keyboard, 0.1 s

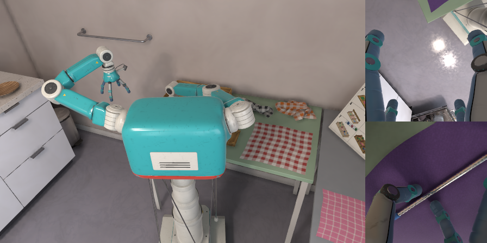R -133 1081 1402, 1 100 0, -27 0 -96, 20, tips 0 -17 123, 96 0 109, 0 17 123, -96 0 109. L -426 766 1249, 0 100 0, 100 0 -9, 126, tips 0 73 123, 73 0 123, 0 -73 123, -73 0 123. Base. Camera 1095, -6 62 78, 100 9 0

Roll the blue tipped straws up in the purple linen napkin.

R> r9
